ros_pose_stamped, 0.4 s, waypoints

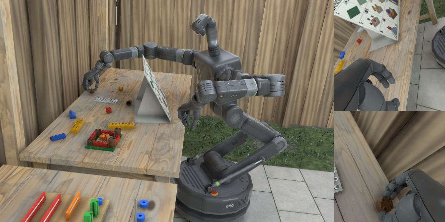R 749 -315 30, 0 0 -100, 98 17 -1, 29, tips 15 22 124, 24 64 126, 6 67 125, -10 40 66, -21 39 60. L 388 437 106, 0 0 -100, -26 96 0, 28, tips 15 -25 124, 24 -68 125, 6 -68 125, -10 -40 66, -21 -39 60. Base. Camera 915 1684 724, -29 -88 -38, -95 29 6
right_pose: {position: {x: 0.7492, y: -0.3146, z: 0.0300}, orientation: {x: -0.643, y: -0.766, z: 0.003, w: 0.001}}
right_gripper: {position: 0.0288}
right_thumb: {thumb_x: 0.0147, thumb_y: 0.0216, thumb_z: 0.1243}
right_index: {index_x: 0.0239, index_y: 0.0640, index_z: 0.1259}
right_middle: {middle_x: 0.0062, middle_y: 0.0669, middle_z: 0.1255}
right_ring: {ring_x: -0.0098, ring_y: 0.0400, ring_z: 0.0660}
right_little: {little_x: -0.0214, little_y: 0.0390, little_z: 0.0597}
left_pose: {position: {x: 0.3875, y: 0.4374, z: 0.1064}, orientation: {x: -0.133, y: 0.991, z: 0.000, w: 0.001}}
left_gripper: {position: 0.0283}
left_thumb: {thumb_x: 0.0150, thumb_y: -0.0251, thumb_z: 0.1240}
left_index: {index_x: 0.0238, index_y: -0.0685, index_z: 0.1253}
left_middle: {middle_x: 0.0062, middle_y: -0.0683, middle_z: 0.1250}
left_ring: {ring_x: -0.0099, ring_y: -0.0398, ring_z: 0.0663}
left_little: {little_x: -0.0212, little_y: -0.0387, little_z: 0.0600}
base: {forward: 0.0000, left: 0.0000, turn_left: 0.000}

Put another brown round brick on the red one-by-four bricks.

right_pose: {position: {x: 0.7433, y: -0.3122, z: 0.1122}, orientation: {x: -0.672, y: -0.740, z: 0.000, w: 0.000}}
right_gripper: {position: 0.0104}
right_thumb: {thumb_x: 0.0159, thumb_y: 0.0395, thumb_z: 0.1206}
right_index: {index_x: 0.0229, index_y: 0.0566, index_z: 0.1230}
right_middle: {middle_x: 0.0063, middle_y: 0.0586, middle_z: 0.1225}
right_ring: {ring_x: -0.0098, ring_y: 0.0400, ring_z: 0.0616}
right_little: {little_x: -0.0204, little_y: 0.0395, little_z: 0.0558}
left_pose: {position: {x: 0.3871, y: 0.4376, z: 0.1064}, orientation: {x: -0.133, y: 0.991, z: -0.001, w: 0.001}}
left_gripper: {position: 0.0279}
left_thumb: {thumb_x: 0.0152, thumb_y: -0.0251, thumb_z: 0.1240}
left_index: {index_x: 0.0239, index_y: -0.0677, index_z: 0.1253}
left_middle: {middle_x: 0.0057, middle_y: -0.0680, middle_z: 0.1250}
left_ring: {ring_x: -0.0100, ring_y: -0.0399, ring_z: 0.0663}
left_little: {little_x: -0.0209, little_y: -0.0386, little_z: 0.0600}
